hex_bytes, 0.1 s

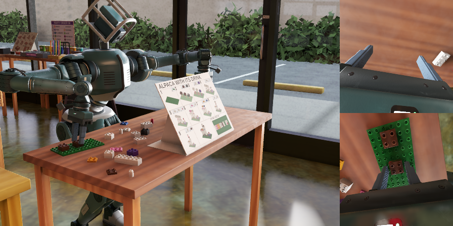R -366 469 1423, -12 98 -12, -72 0 70, 40. L 183 386 1993, 0 100 0, -64 0 -77, 110. Base. Camera 503, 0 24 97, 100 -1 0

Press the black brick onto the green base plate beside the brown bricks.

7877E77688097EB7C9A1E800800800800800800000800800800
